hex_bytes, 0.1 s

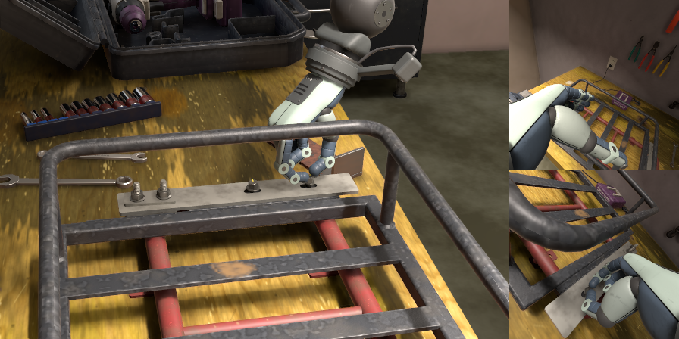R 74 491 822, 16 98 -14, -89 8 -45, 0, tips 12 31 91, 16 47 93, 6 38 53, -8 37 47. L 242 119 583, -71 53 46, 44 -17 88, 81, tips 13 10 103, 18 -89 104, 3 -89 105, -11 -90 102. Camera 1470, 1 50 86, 100 -2 0

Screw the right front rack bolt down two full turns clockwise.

8008008007E08108A5FFF800800800800800800800800800800800800800800800800800800000800800800800800800800800800800800800
